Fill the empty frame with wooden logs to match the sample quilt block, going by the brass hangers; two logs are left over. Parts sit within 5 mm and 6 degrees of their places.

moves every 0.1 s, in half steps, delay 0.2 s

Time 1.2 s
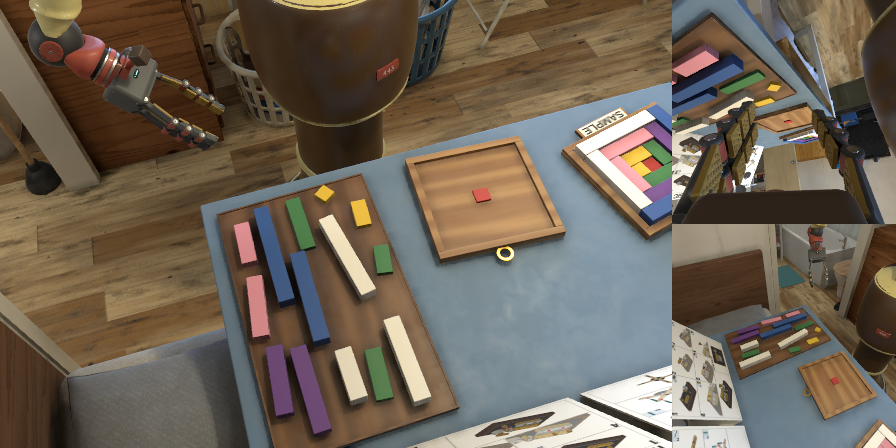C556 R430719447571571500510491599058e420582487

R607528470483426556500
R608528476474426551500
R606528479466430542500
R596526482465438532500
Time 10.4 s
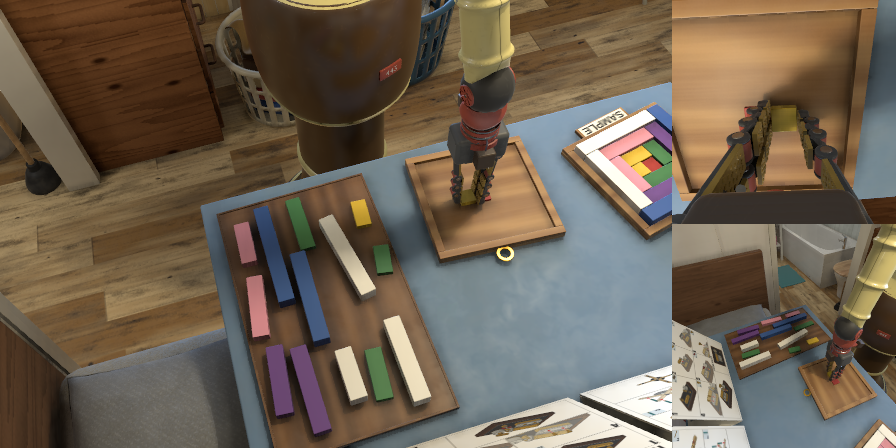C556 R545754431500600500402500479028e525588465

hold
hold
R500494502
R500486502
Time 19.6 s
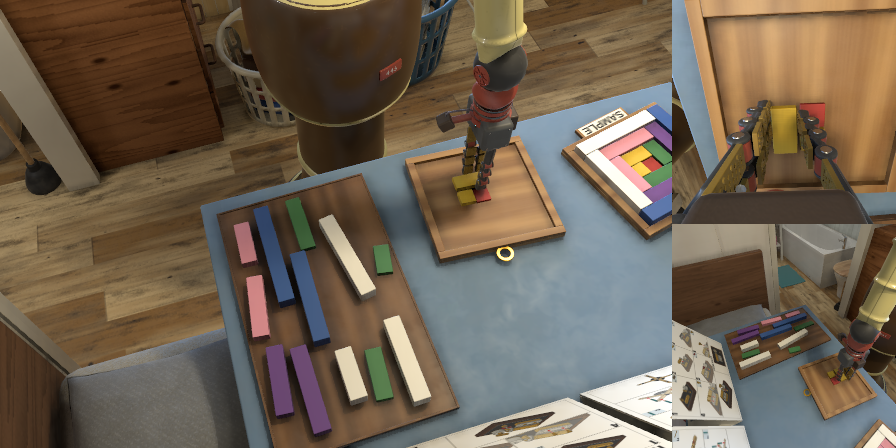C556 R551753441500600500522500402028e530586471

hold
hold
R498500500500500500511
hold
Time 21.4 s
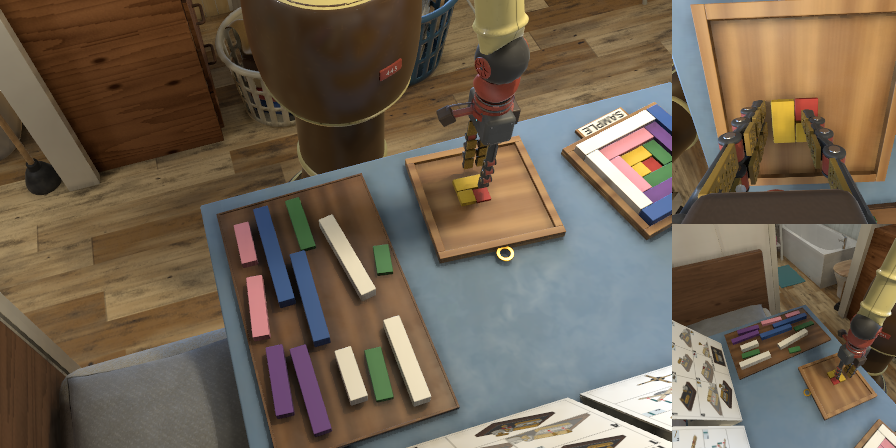C556 R550747440500600500522500402039e528582474

R424480433502506500500
R410488422500506500500
R401498417498506500500
R399502415498506502500
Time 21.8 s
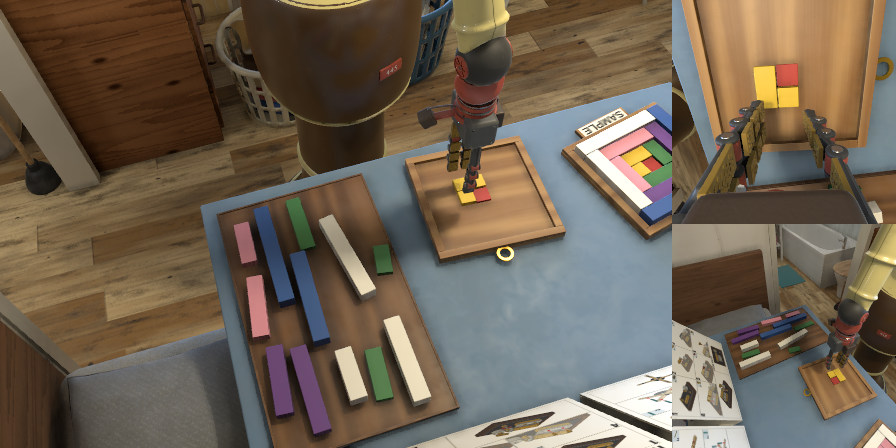C556 R540741430500600501519501402046e518578472

R401506417498506502500
R406510420498506502500
R418516430498506502500
R434518446498506502500
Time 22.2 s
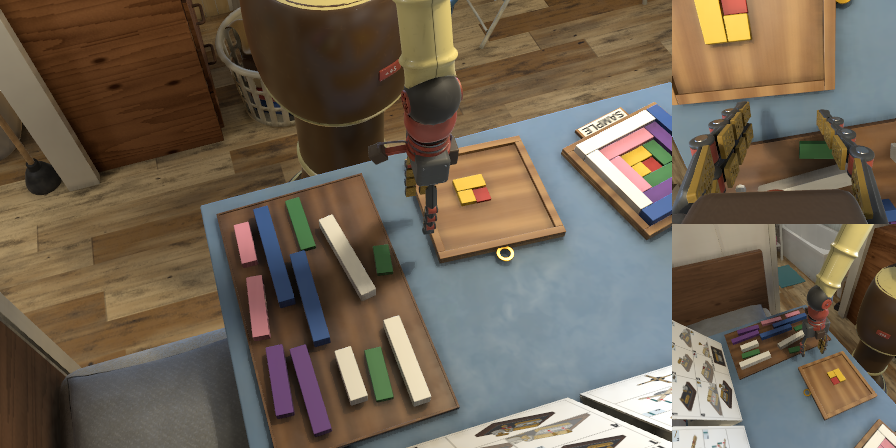C556 R520741412501600501515500401073e505581462

R456518465
R477516482
R491512493
R498508500
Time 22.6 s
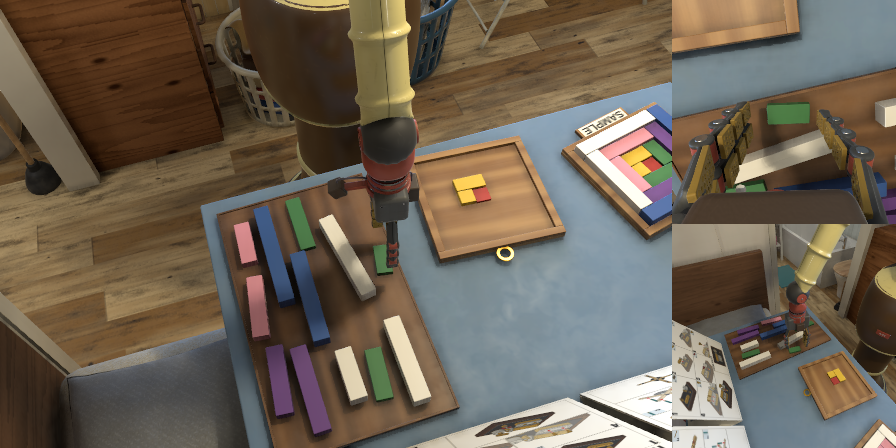C556 R505746399500600501512501401073e497587455

R501504504
Re503504481
hold
hold
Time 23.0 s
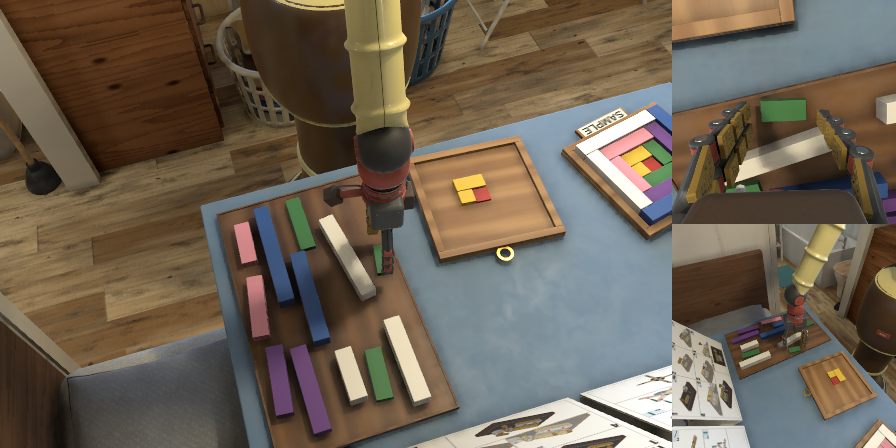C556 R504748398500600500512500401073e496589453

hold
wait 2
R503496506
hold
hold
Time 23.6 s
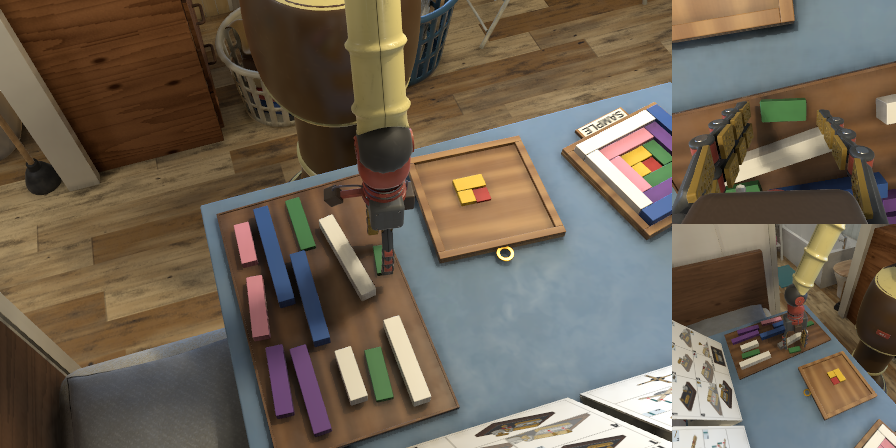C556 R504748398500600500512500401073e496589453

hold
R500508502
R499518504500502500500
R499524504
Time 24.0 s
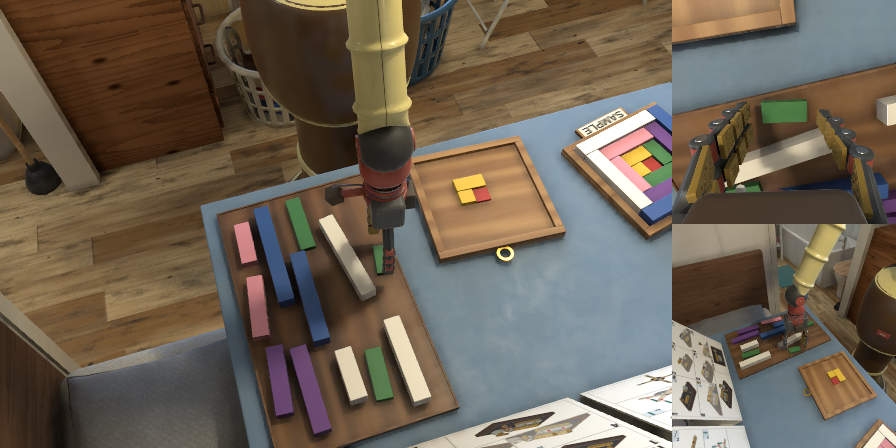C556 R504748399500600500512500401073e497589453

R498522502
R498518502
R499514504
hold
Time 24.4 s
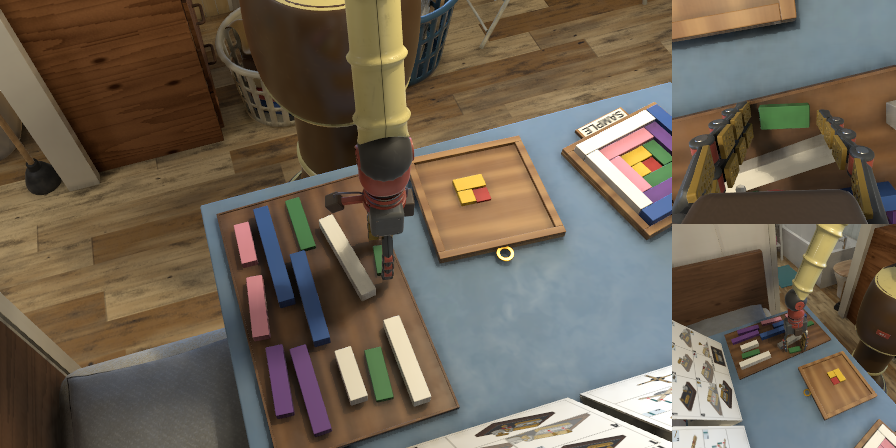C556 R504754399500600500511500401073e497593450

hold
R500496502
hold
hold
hold
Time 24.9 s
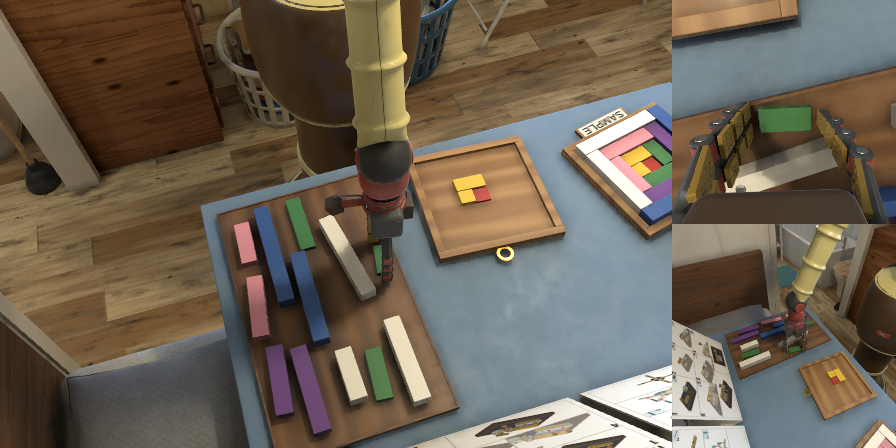C556 R504755399500600500511500401073e497594450

R500496502
hold
R500496502
R500496502
hold
hold
R500496502500500500476
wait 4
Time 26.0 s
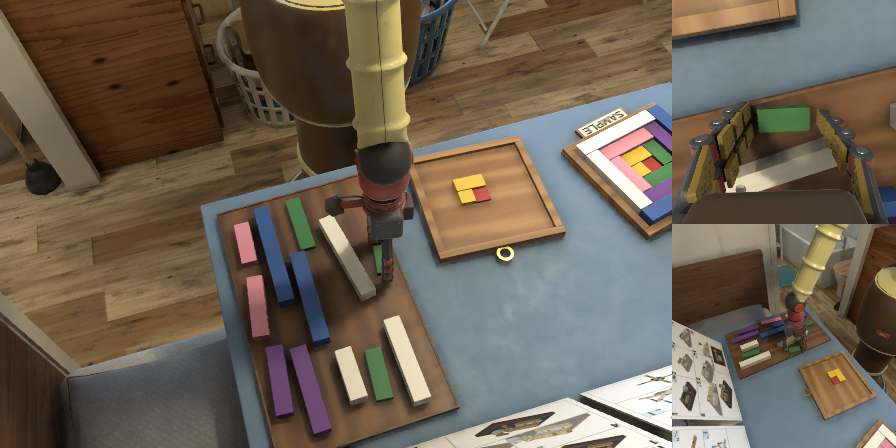C556 R504755398500600500511500401072e497594449

hold
hold
hold
R501492504
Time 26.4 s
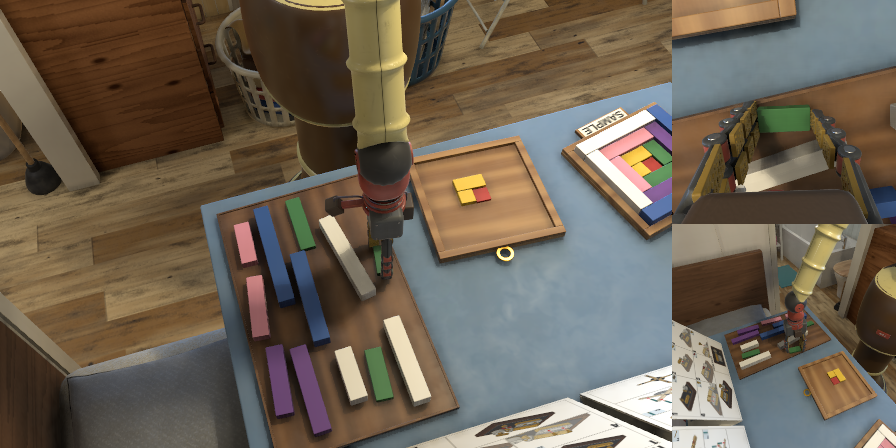C556 R504755398500600500511500401058e497594449

R501484504
R501472504
R500460502
R503454504
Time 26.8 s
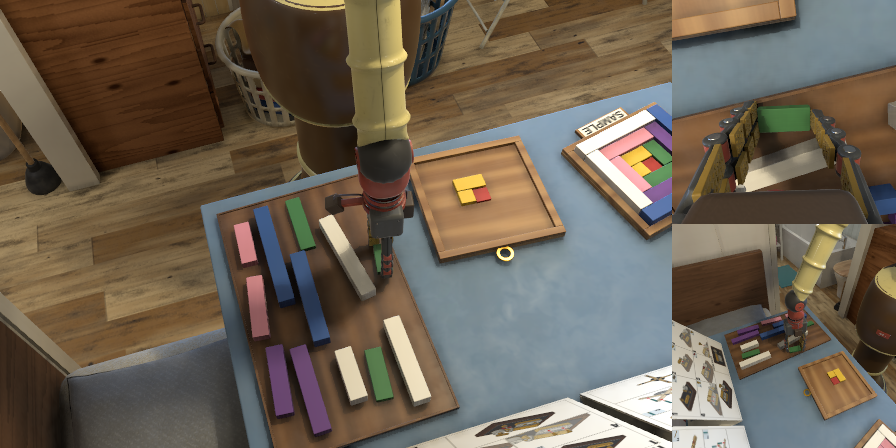C556 R504754399500600500511500401058e497594450

R505452505
R519458517
R537466528500498500500
R562480543500496500500
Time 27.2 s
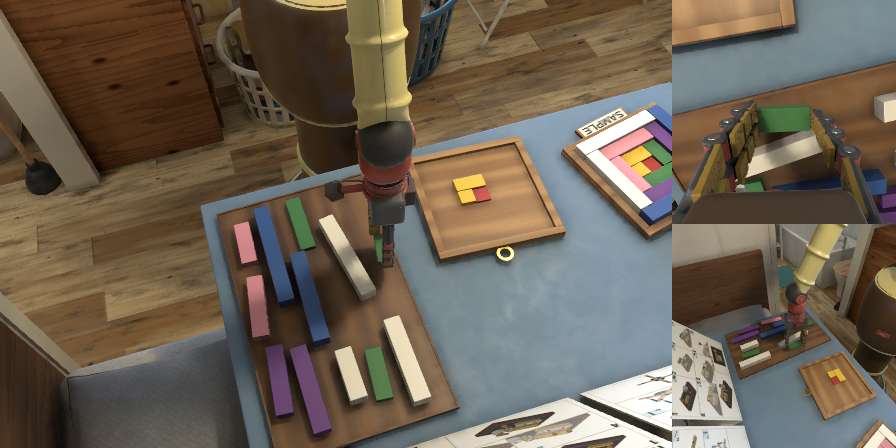C556 R505745399500600500511500401058e497587454

R582490557500494500500
R597496569500494500500
R604496578502494500500
R606498578502494498500
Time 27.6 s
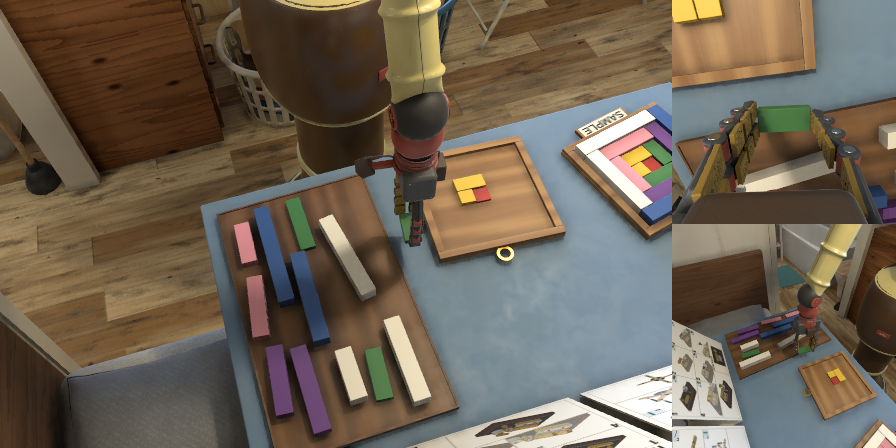C556 R519742409499600499514500401058e504582460

R606502578502494498500
R602508578
R600512577502496498500
R586514567502494498500
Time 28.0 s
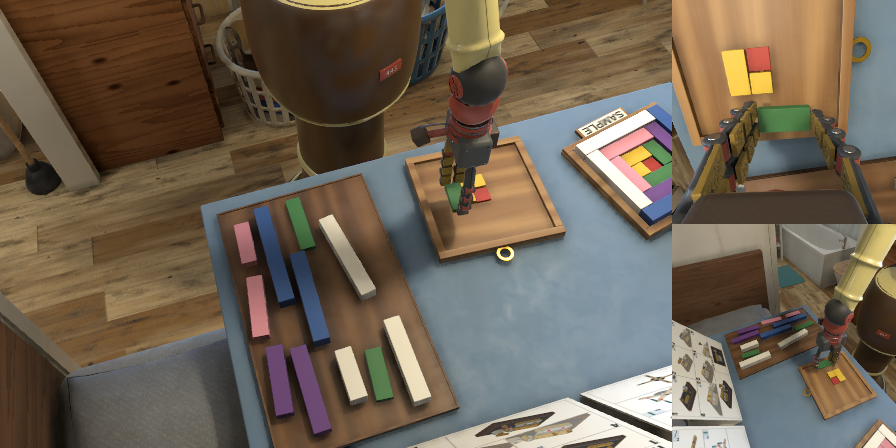C556 R541742425499600500518500402058e518580468

R568518554
R544518535
R523518518
R507512507500498498500
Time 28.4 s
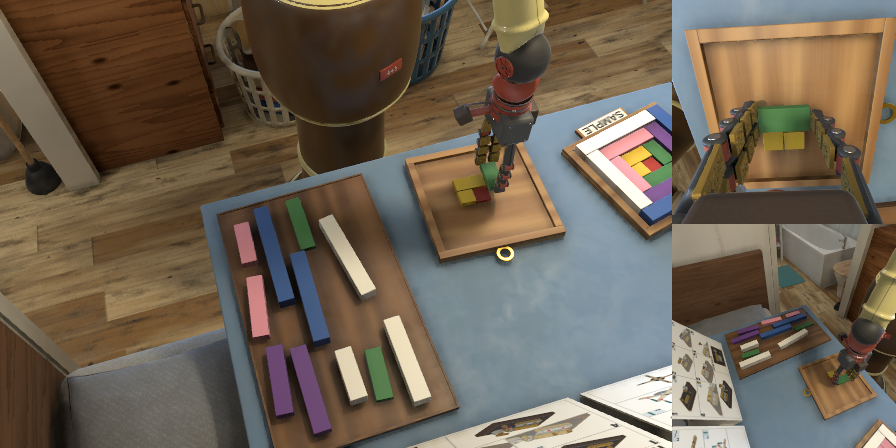C556 R558746438499600500521500402058e531582474

R500510502500498498500
hold
hold
hold
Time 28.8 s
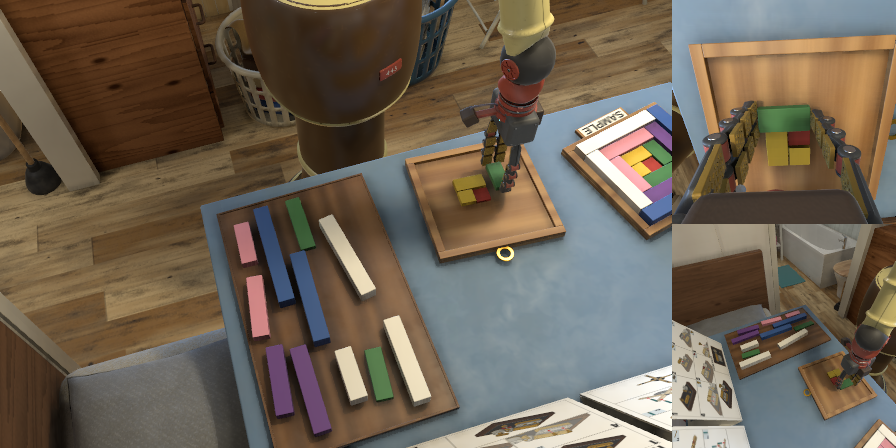C556 R560749439500600500521500402058e534584474

hold
hold
R496498501
R494498499
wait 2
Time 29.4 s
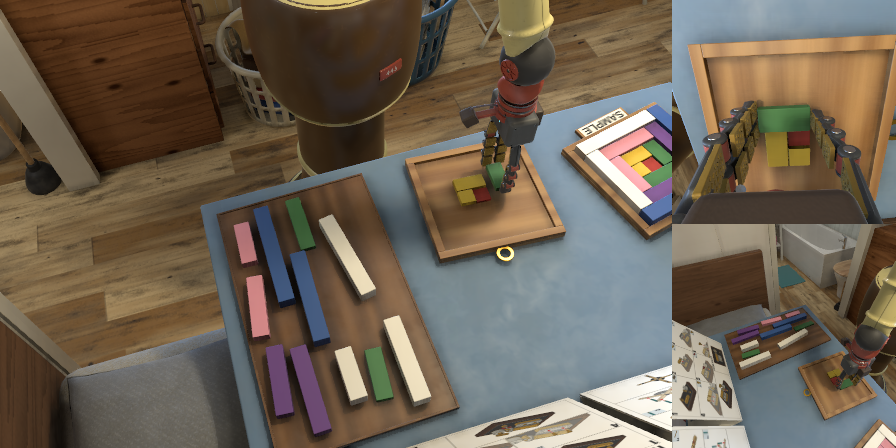C556 R560749439500600500521500402058e534585474

hold
R498504500
R498512500
R496516501
R496516501
